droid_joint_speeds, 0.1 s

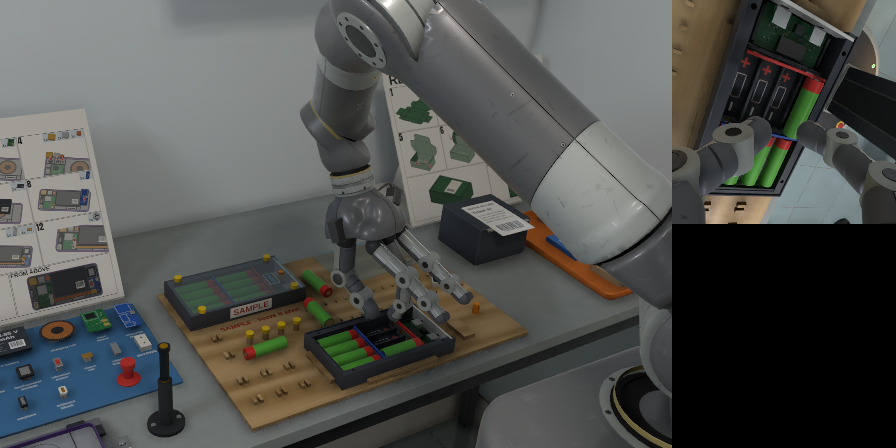R joints -42 50 -48 102 7 78 117, 515 23 82, -34 -15 -93, -85 -37 37, 19, tips 0 -22 175, 30 121 161, 0 20 178, -30 119 162. Torso joints 755. Camera -261 594 720, 75 -47 -47, -49 -87 7

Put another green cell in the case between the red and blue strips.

[-0.05, -0.27, 0.22, 0.09, 0.00, -0.78, -0.76, 0.88, 0.000, 0.000, 0.000, 0.000, 0.000, 0.000, 0.000, 0.000, 0.000, 0.000, 0.000, 0.000, 0.000]
